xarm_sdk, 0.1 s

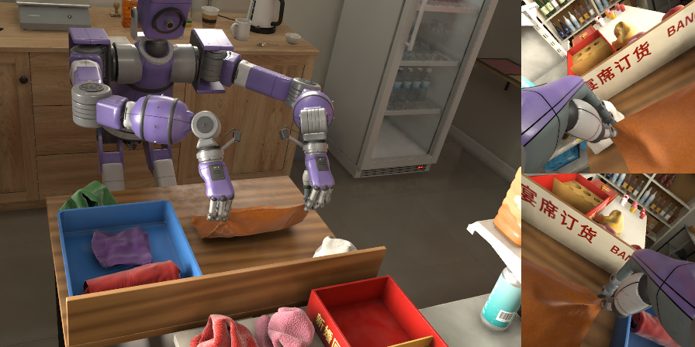R 655 39 139, 0 5 -100, 100 -1 0, 0, tips 15 47 123, 23 52 126, 4 47 126, -13 47 122. L 658 285 139, 0 -5 -100, -100 1 0, 0, tips 15 -43 125, 21 -53 126, 4 -47 125, -12 -47 121. Base. Camera 1634 -404 927, -75 41 -52, 39 91 16
right.set_servo_cartesian([655.5, 39.1, 138.6, -179.8, -3.0, 89.2])
right.set_gripper_position(0)
right.move_thumb(14.6, 46.6, 123.0)
right.move_index(23.5, 52.2, 126.2)
right.move_middle(3.9, 47.3, 125.6)
right.move_ring(-13.0, 46.9, 121.7)
left.set_servo_cartesian([658.1, 284.6, 138.7, -179.9, -3.1, -90.4])
left.set_gripper_position(0)
left.move_thumb(14.9, -43.3, 124.7)
left.move_index(21.1, -53.2, 126.3)
left.move_middle(3.7, -47.3, 125.5)
left.move_ring(-12.3, -47.3, 121.1)
base.move(0.0, 0.0, 0.0)

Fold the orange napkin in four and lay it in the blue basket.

right.set_servo_cartesian([667.2, 38.8, 119.6, -180.0, -3.0, 89.2])
right.move_thumb(17.1, 59.8, 117.6)
right.move_index(20.2, 38.8, 120.7)
right.move_middle(4.6, 41.7, 122.5)
left.set_servo_cartesian([669.9, 284.3, 119.7, -179.7, -3.1, -90.4])
left.move_thumb(17.3, -61.5, 117.4)
left.move_index(19.9, -40.1, 121.1)
left.move_middle(4.5, -42.0, 122.5)
left.move_ring(-12.3, -47.2, 121.1)
base.move(0.0, 0.1, 0.0)
